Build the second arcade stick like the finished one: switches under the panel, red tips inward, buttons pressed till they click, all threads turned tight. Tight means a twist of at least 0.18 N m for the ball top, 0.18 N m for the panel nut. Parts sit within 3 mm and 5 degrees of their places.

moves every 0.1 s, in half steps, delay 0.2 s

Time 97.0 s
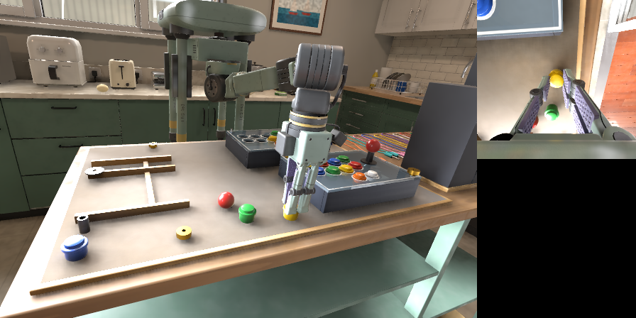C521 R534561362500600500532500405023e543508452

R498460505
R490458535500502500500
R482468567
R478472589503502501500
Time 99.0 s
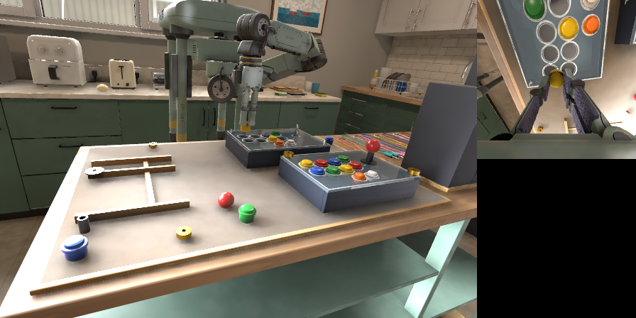C521 R511542446501600499523499403023e570494513

hold
R499516498501500502500
R497532499
R497534499
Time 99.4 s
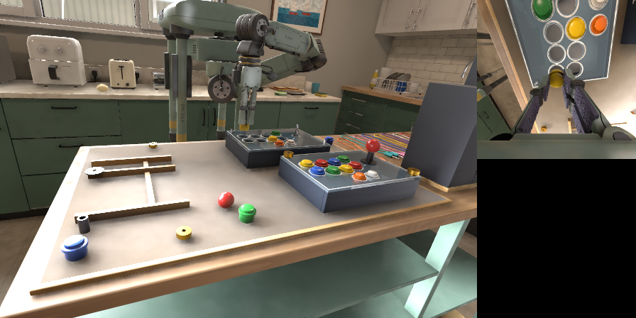C521 R510542447500600500523500403023e570494514

R498530501
R500526500
R500528500
R500530500
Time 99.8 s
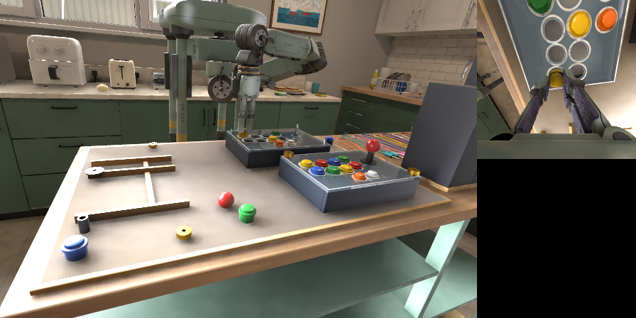C521 R510549447500600501523501403023e571496513

R500530500
R500532500
R500530500
R500516500
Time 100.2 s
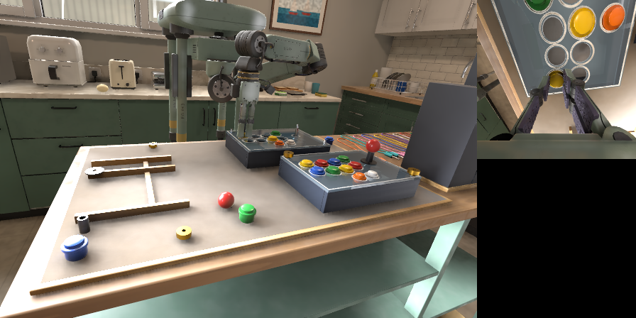C521 R510552447500600500523500403023e571497513

R500502500
R500500500
hold
hold
